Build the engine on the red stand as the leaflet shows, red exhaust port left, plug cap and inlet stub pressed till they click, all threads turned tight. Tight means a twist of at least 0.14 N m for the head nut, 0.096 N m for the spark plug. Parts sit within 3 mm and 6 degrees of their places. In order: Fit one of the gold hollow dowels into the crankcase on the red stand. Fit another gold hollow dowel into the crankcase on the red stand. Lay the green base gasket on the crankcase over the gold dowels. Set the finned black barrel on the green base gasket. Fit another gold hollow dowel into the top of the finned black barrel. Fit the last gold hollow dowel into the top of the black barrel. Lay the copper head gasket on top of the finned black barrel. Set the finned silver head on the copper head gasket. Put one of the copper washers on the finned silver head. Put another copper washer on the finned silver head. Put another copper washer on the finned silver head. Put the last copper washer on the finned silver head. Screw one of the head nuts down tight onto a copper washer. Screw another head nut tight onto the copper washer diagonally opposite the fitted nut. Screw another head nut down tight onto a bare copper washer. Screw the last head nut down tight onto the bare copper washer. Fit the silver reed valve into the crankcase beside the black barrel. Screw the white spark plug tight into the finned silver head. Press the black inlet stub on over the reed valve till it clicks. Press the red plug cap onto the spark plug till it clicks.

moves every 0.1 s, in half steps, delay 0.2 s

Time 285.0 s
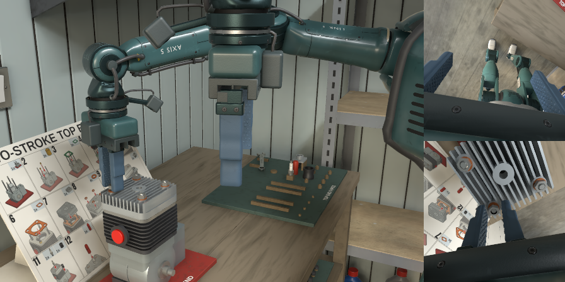C517 R457577435499600500568501427021e524513466 L508544368500600500515500599110e534485298

hold
R500500500500450500500
R499500499500402500500
R499500501500380500500
R500500500500378500500
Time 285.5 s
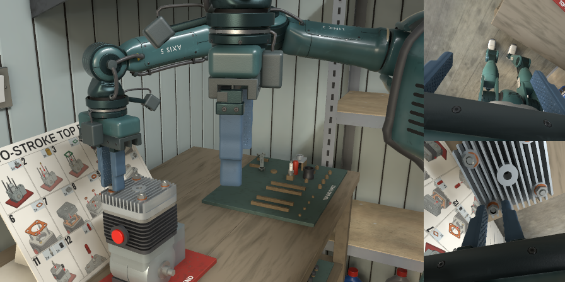C517 R456577434499600500584501445021e524513466 L508544368500600500515500599110e534485298

R500500500500378500500
R500500500500378500500
R500500500500378500500
R499500501500378500500
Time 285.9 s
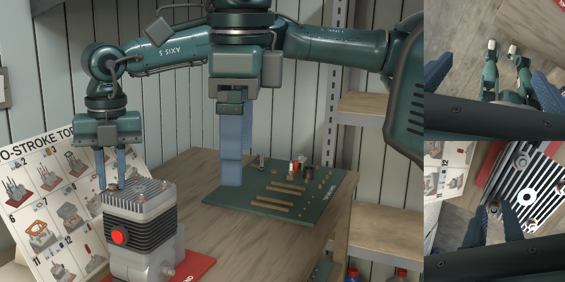C517 R456577434501600500595499530021e524515466 L508544368500600500515500599110e534485298

R500500500500378500500
R500500500501378501500
R500500500500378503500
R500500500500376500500
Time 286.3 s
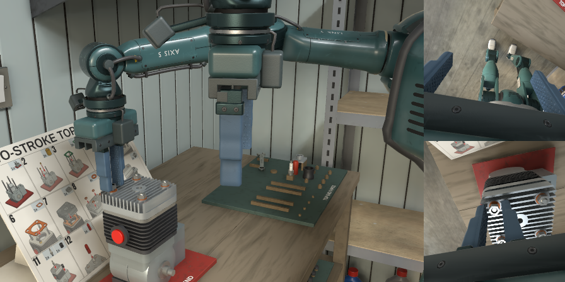C517 R456577435501600501537499593021e524517466 L508544368500600500515500599110e534485298

R500500500500376500500
R499498499500378500500
R499498501500378500500
R500500500500378500500
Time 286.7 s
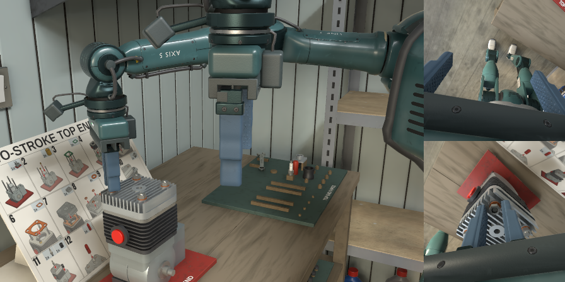C517 R456577435500600502450499586021e524518466 L508544368500600500515500599110e534485298

R500500500500378500500
R500500500500378500500
R500500500500378500500e503494503
R500500500501378501500
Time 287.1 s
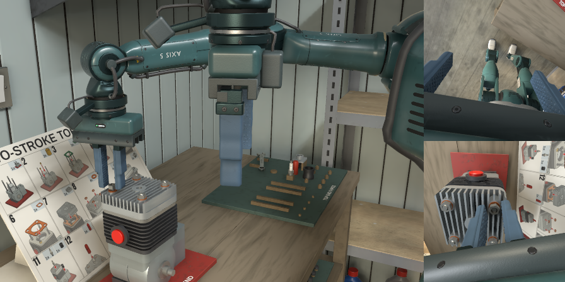C517 R456577435500600502401499515021e524519467 L508544368500600500515500599110e534485298

R499498499501378501500
R499500499500380500500
R500500500500392500500
R500500500500410500479
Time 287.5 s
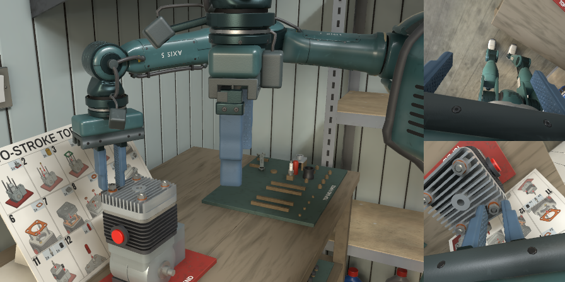C517 R456577434498600501426500433021e524518468 L508544368500600500515500599110e534486298

R500500500500446500500
hold
hold
hold
